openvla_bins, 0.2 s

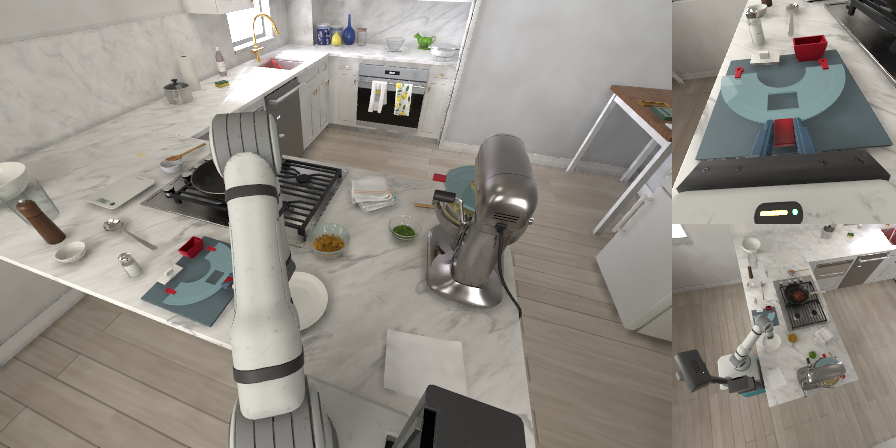R -317 169 858, -77 23 59, 36 -62 70, 27. Base. Head -70 42. Camera 731, 0 -74 -67

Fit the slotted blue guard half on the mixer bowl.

134 113 112 128 128 128 0 128 128 128 128 128
